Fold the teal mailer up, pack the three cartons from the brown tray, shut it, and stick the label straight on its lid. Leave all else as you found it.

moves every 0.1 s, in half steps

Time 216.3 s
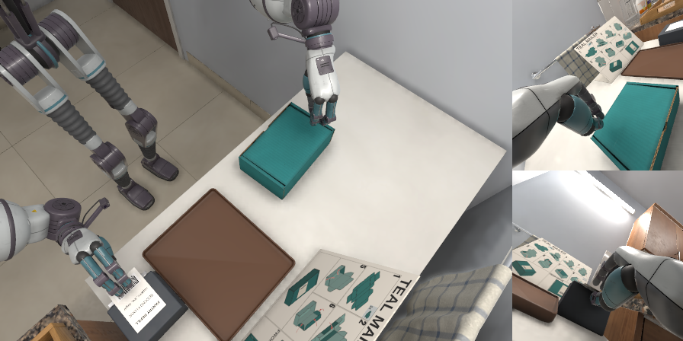C563 R425685274569534436525406477013t522542653i530576654m506574655e310613273 L535669375505598483471518594000t521451653i530436654m506437654e472649504

Rt500504500i500496500m500495500
Rt500504500i500496500m500495500
Rt500504500i500496500m500495500
Rt500504500i500496500m500495500
Rt500504500i500496500
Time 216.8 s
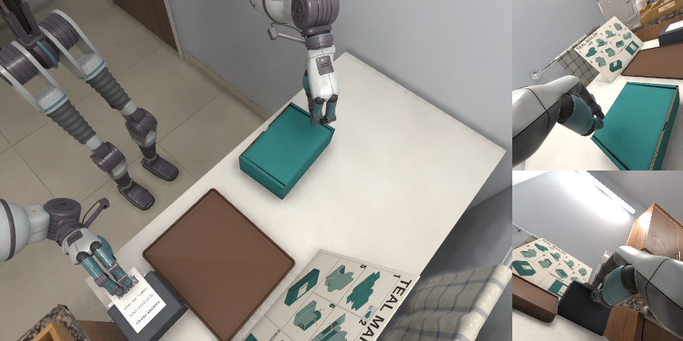C563 R425685274569534436525406477001t522547653i530570654m506567655e310613272 L535669375505598483471518594000t521451653i530436654m506437654e472649504

Rt500499500i500495500m500500499
Rt500501499i500499500m500498499
Rt500506498i500498499m500496499
Rt501511497i500497498m500495499
Rt501513496i500494498m500495498
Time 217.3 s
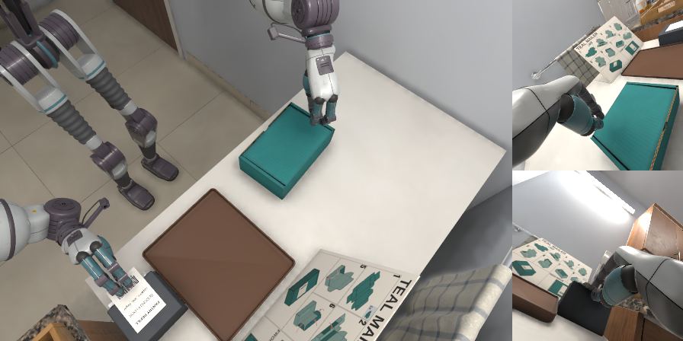C563 R425685274569534436525406477000t522548653i530567654m506567655e310613272 L535669375505598483471518594000t521451653i530436654m506437654e472649504

hold
Rm500494497
R500500500
R495492505m501494497
R488484511e492488498
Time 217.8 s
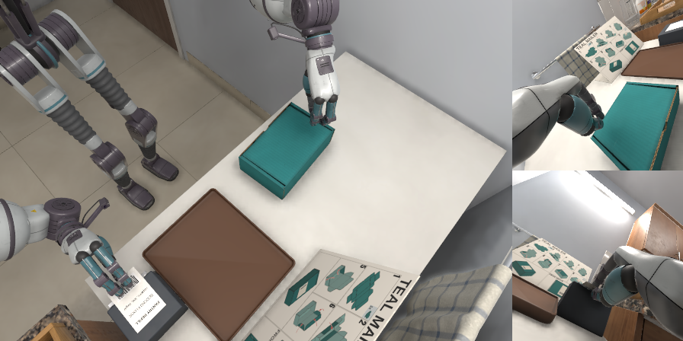C563 R425684274569534436525406477000t522549653i530566654m505566655e310613272 L535669375505598483471518594000t521451653i530436654m506437654e472649504

R482476518e487484496
R478468519e480480496 L499498502
R477462521
R479452523
R482444528
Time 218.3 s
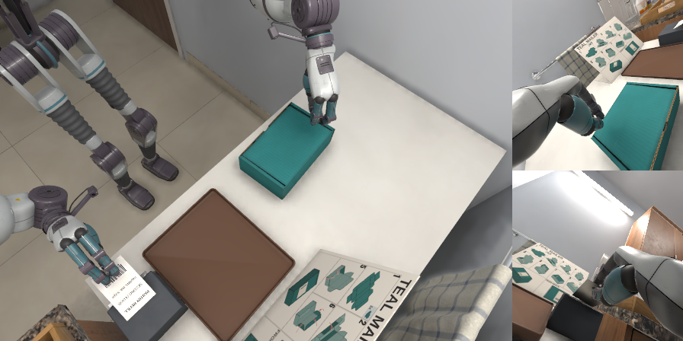C563 R419675280569535436526406477000t522550653i530567654m506565655e303608272 L535668376505598483471518594000t521451653i530436654m506437654e472649504

R492436535
R524454548501498498500e516498496
R557478562503498497500e561526497
R578494570e587544500
R583498572501500498500e593548504
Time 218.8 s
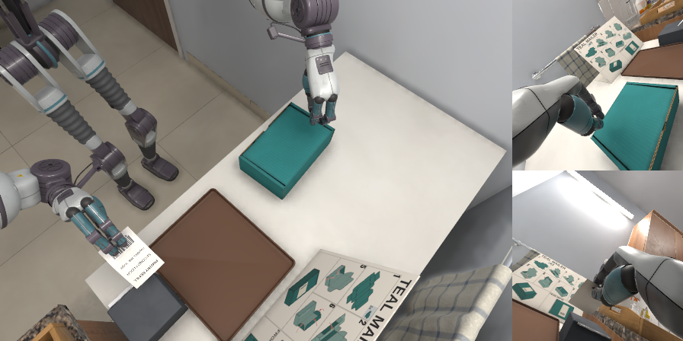C563 R428665293570535437525406475000t522550653i530567654m506565655e311610271 L535668376505598483471518594000t521451653i530436654m506437654e472649504

R582498571501498496500e595550509
R579496573503498497500e594546512
R578494575e593544518
R581494573502498499500e582554528
R581500573502498499500t500509497i499494497e569564534
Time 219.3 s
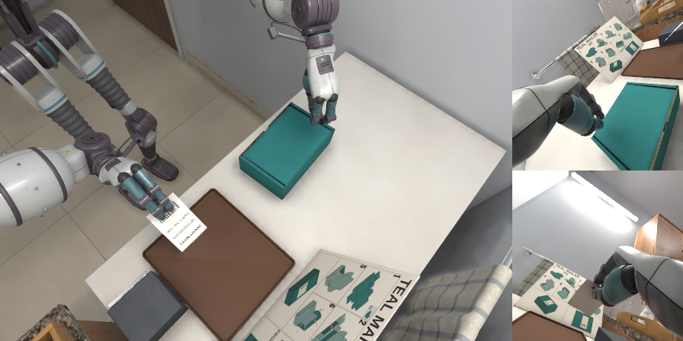C563 R449664312571534439523406474000t522550653i530567654m506565655e335623276 L535668375505598483471518594000t521451653i530436654m506437654e472649504

R579500573502498499500
R579494573503498497500e564564545
R579496573
R577498574502498499500
R579494573503498497500
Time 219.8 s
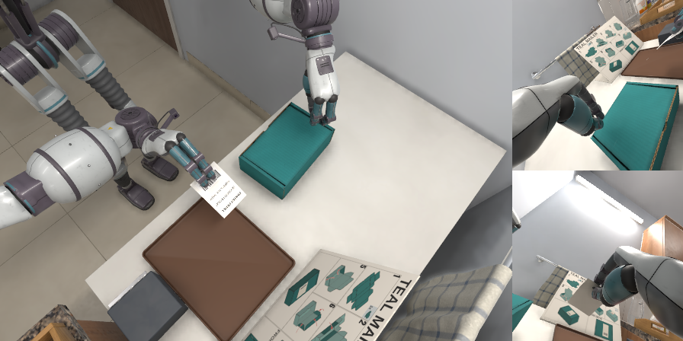C563 R471664332572534440521406472000t522550653i529567654m506565655e354639288 L535669375505598483471518594000t521451653i530436654m506437654e472649504

R579498573505498497500e564550560
R579498573
R578498575502496499500
R578498575e576524561
R578500575501498498500e579518564
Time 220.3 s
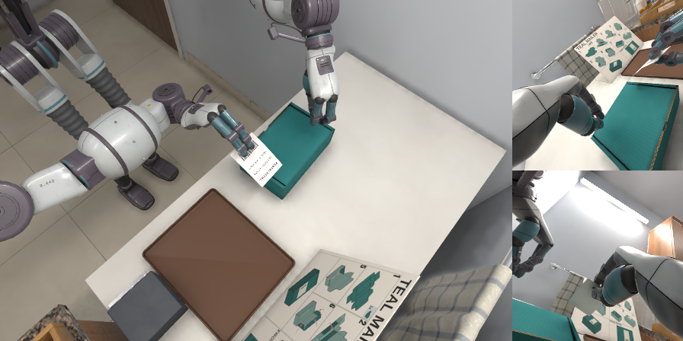C563 R492663351573535442520407470000t522550653i529567654m506565655e373650304 L535669375505598483471518594000t521451653i530436654m506437654e472649504

R578502575501498498500e578516568
R576508576e573516573
R569510572e565512571
R543506546e539506545
R514502516e512502516 Lt500498499
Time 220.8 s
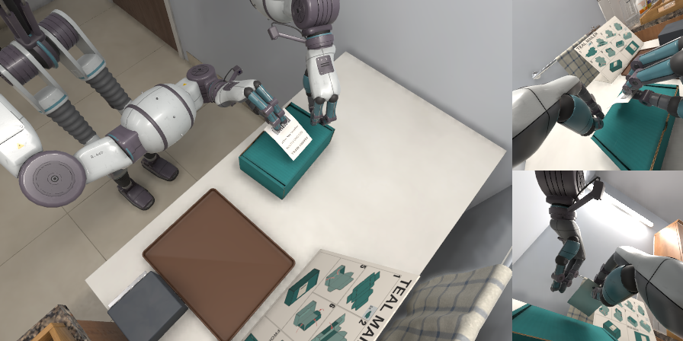C563 R510664369574534442519407470000t522550653i529567654m506565655e391653322 L535669376505598483471518594000t521451653i530436654m506437654e472649504

Re499500498
hold
R500504500499498502500
R503516505491496508500
R504528509484492514500
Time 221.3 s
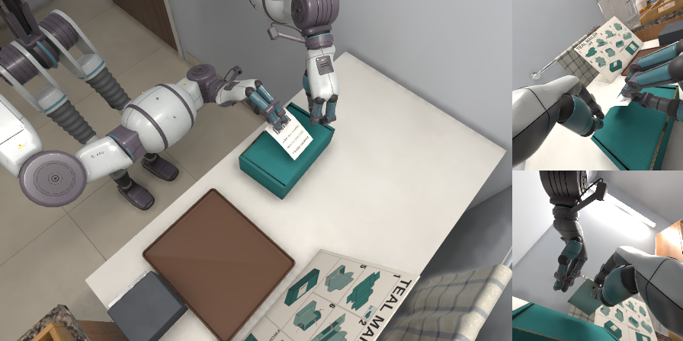C563 R510666369574535442522407472000t522550653i529567654m506565655e390653321 L535669375505598483471518594000t521451653i530436654m506437654e472649504

R498534508484492512500
R492534506490494507500e497498495
R490536507495496505500
R489534509
R489534509 Lt501498499
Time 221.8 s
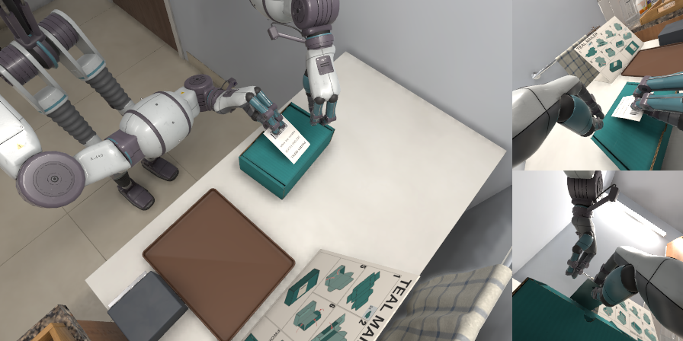C563 R509675371574534442530406482000t522550653i529567654m506565655e389654321 L535669375505598483471518594000t521451653i530436654m506437654e472649504

R489530509
R495518505 Lt501498500
R498508501
Lt501497500
hold
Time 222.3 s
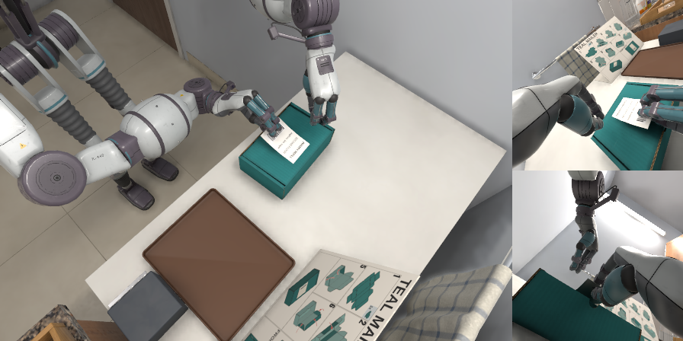C563 R507679372574535442530406482000t522550653i529567654m506565655e388656323 L535669375505598483471518594000t521451653i530436654m506437654e472649504

hold
R501496496500502500500
R502494492
R502494492
R502498492e504492495
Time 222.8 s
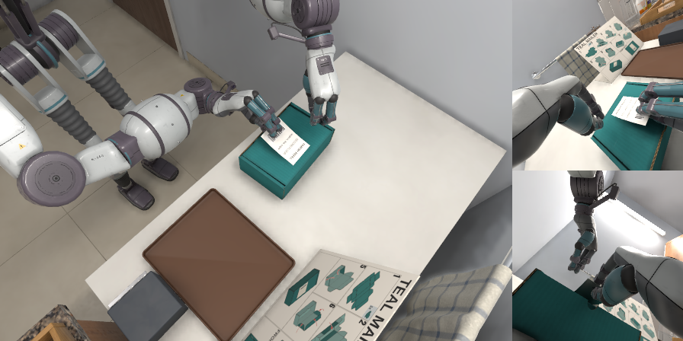C563 R507678371574535442529406481000t522550653i529567654m506565655e388656322 L535669375505598483471518594000t521450653i530436654m506437654e472649504

R502504492
R502506492
R499506496
hold
R500500500
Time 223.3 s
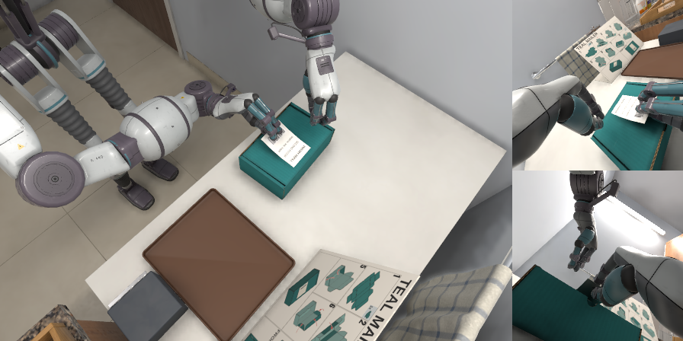C563 R508679370574535442529406482000t522550653i529567654m506565655e388655321 L535669375505598483471518594000t521450653i530436654m506437654e472649504

hold
L499500498500502500500
L492504485502516501500
L485508473505530504500
L481508465505536504500t501498499
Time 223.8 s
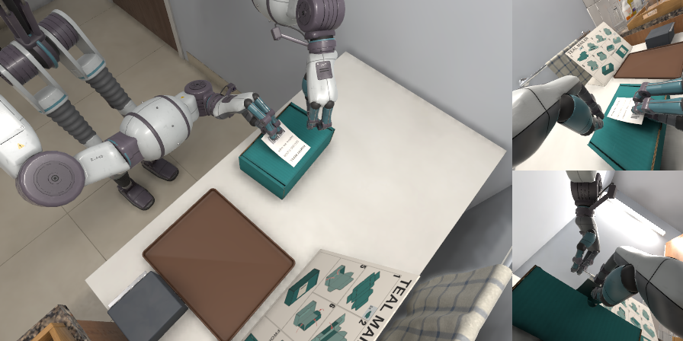C563 R508679370574534442529406482000t522550653i529567654m506565655e388655321 L533670372502599485484515598000t521450653i530436654m506437654e474648501

L481508465505538504500
L481510465505538504500
L482508468505538505500
L481508465507536506500
L481510465507536504500
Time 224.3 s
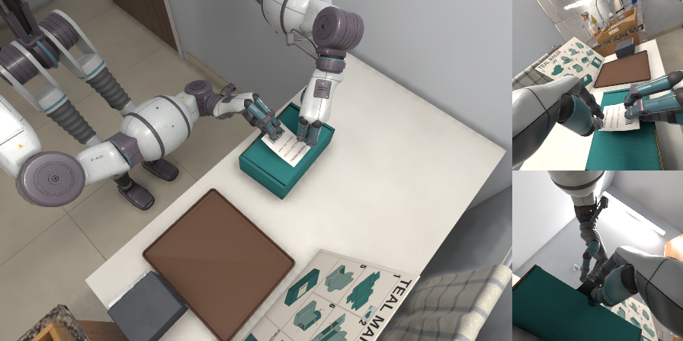C563 R508679370574534442529406482000t522550653i529567654m506565655e388655322 L527672363494599490518511598000t521451653i530436654m506437654e479645487

L481510465505536504500
L484512468505534504500
L488522478503524503500
L493536490501512502500
L497540497502504501500
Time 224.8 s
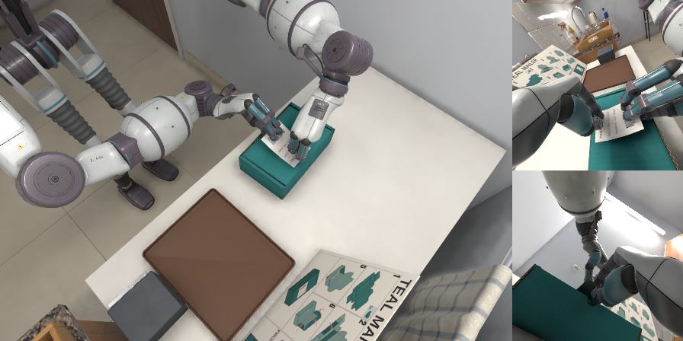C563 R508679370574535442529406481000t522550653i529567654m506565655e388655321 L524679358490599495538509592000t521450653i530436654m506437654e481643474

Rt500506498i500495498m500496498 L498534499
Rt500502499i500498499m500499499 L500528500500500500500
Rt500499500i500501500m500501500 L499530502t501495499i500505499m500501500
R502498499501500502500 L500530500t502486495i499511496m500504498
R504496499503500505500i500502500m500501500 Lt503479492i499516493m500507497
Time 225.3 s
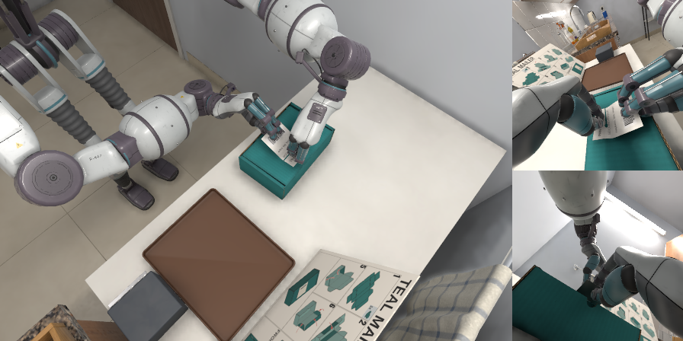C563 R508679370573535442530407481000t522548653i529568654m506566655e388655321 L524681358490599495539509592000t521449652i530436655m506438653e480644473

R507492498505500505500t500500499i500502500m500502500 L500530500
R507492498505500505500t500498499i500504500m500503500
R505492495505500505500t500493500i500507501m500508500 Lm501504498
R505492495508500509500t500490500i500508501m500509500
R508492494512500516500t500491500i500505500
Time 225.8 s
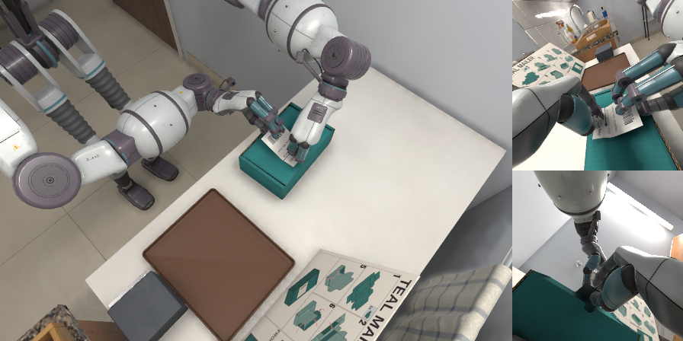C563 R508677370571544444536410476016t521539653i529576655m506575654e387654320 L524681358490599495539508592000t521447652i530436654m506440652e480644473

R508494494518500524500t500493500i500502500e500488485
R508494494521500527500e502488486
R505494495520500524500e499490487
R499496502513500518500t500501500
R494496507507500510500
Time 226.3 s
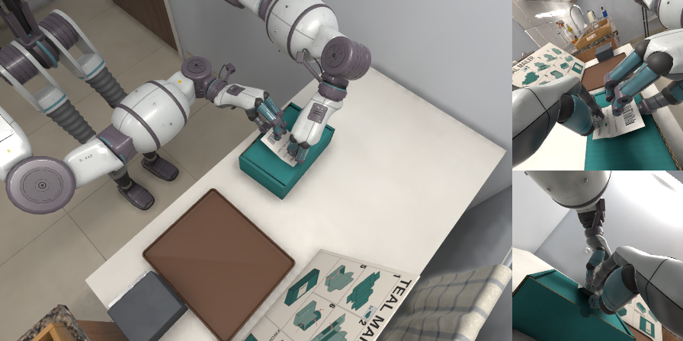C563 R509677369560564452552423463022t522535653i529577654m506577655e387652317 L524681358490599495539508592000t521448652i530436654m506440652e481644473

R488498511t499502500
R486496513503500503500t499502500
R484496514
R483496516t499501500
R484496518501498502500t499501500
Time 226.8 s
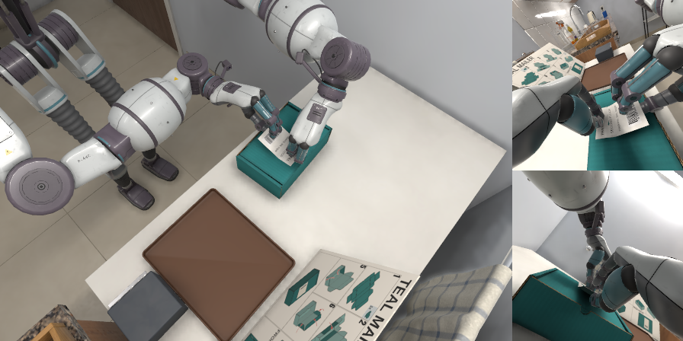C563 R505677371559566453554425462019t521538654i529577654m506577655e386653317 L524681357490599495539508592000t522447651i530435655m506440652e480644473

R484494518t499501500
R479492515e497500497
R474494503e492498491
R466494486499502498500e479498479
R459494476e468498472
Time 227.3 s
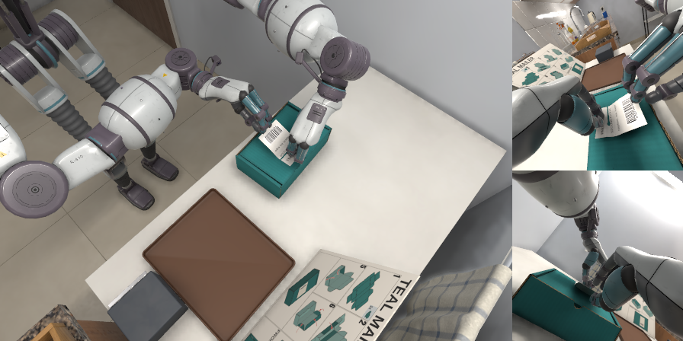C563 R498675372559565453553424462018t521538654i529577654m506577655e383653315 L524681357490599495539509592000t522446651i530435655m506440652e480644473

R471496479499500498500t501500500
hold
hold
hold
hold
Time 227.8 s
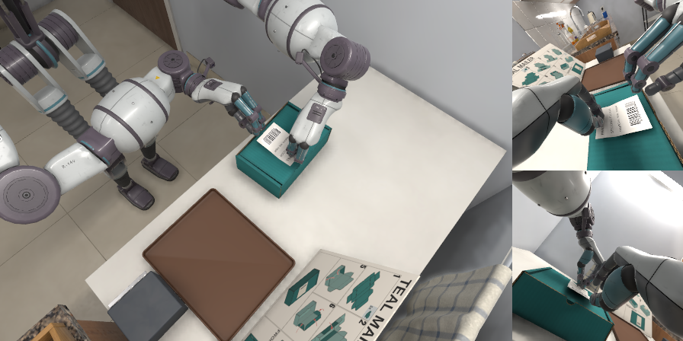C563 R495674370560564453553424463018t522538654i529577654m506577655e380653312 L524681357490599495539509592000t522446651i530435655m506440652e480644473

hold
R505504497
R507506496
hold
hold
hold
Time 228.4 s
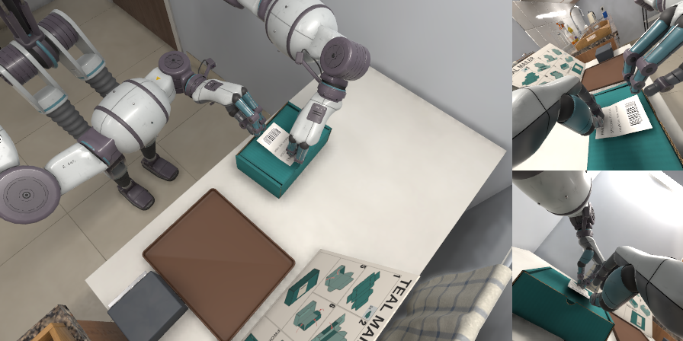C563 R495674370560564453553424463018t522538654i529577654m506577655e380653313 L524681357490599495539509592000t522446651i530435655m506440652e480644473

R497502495 L495512503
R492500491 L488498507
R488496490 L477486514
R486494492 L468476524
R483496493 L462480531
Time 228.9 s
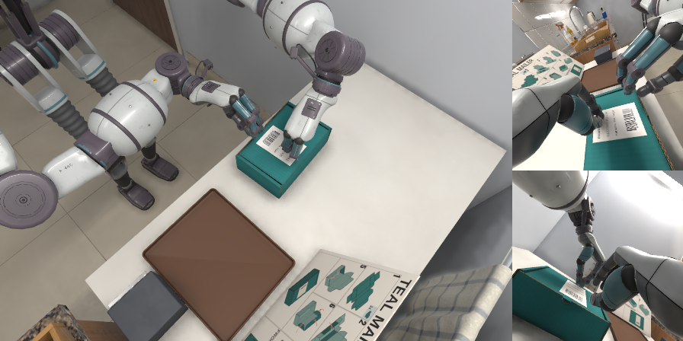C563 R493673368560565453553424463018t522538654i529577654m506577655e378653311 L519678360490599495539508592000t521447651i530436655m506440652e480645478

R483498493 L462494531
R486500492 L474514519
R488500490e495494490 L489532509e493508517
R488500492 L495534503
R486498492 L498524501t502488495i499512495m500501499
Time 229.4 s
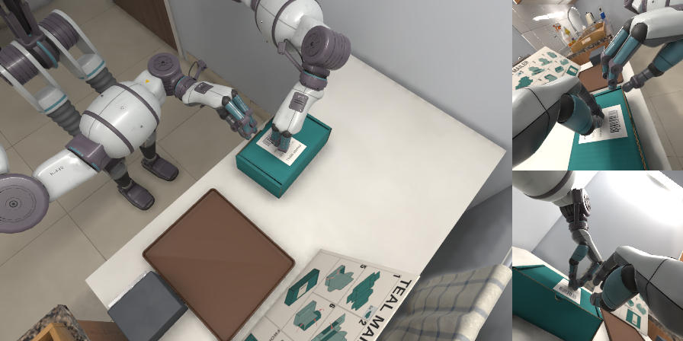C563 R489672366560564453553424463018t522538654i529577654m506577655e375652308 L514681365490599495539508592000t521447651i530436655m506440652e477647485

R483500493 Lt501496498i500506498m499498501
R486500492 L498504501t501497499
R488498492 L492492506t502488495i499512495m500501499
R488498492 L484478514t503482492i498516493m501504498
R486496492 L473474523t503481493
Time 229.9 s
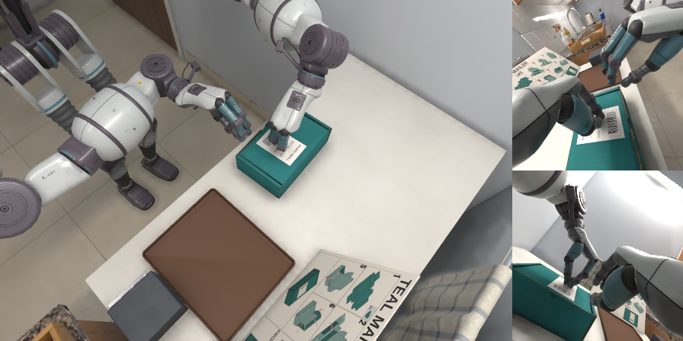C563 R486671364560565453553424463018t522538654i529577654m506577655e372652305 L512679366490599495539509592000t521447651i531436655m506440652e477647487

R483496493 L465484527
R483496493e493494490 L469506522
R486498492 L482524513
R488500490 L494532507
R488500490 L500528500
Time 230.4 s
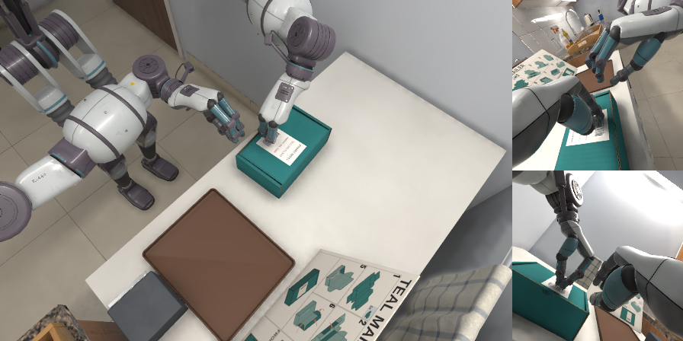C563 R482670362560565453553424463018t522538654i529577654m506577655e369650303 L506680371490599495539509592000t521446652i530436655m506440652e475649493

R486498492 L498518499t502489495i499511495m500501499
R485496494 Lt502490496i499510496m500501500
R491500495 Lt503482492i499516493m500504498
Lt503482493
hold
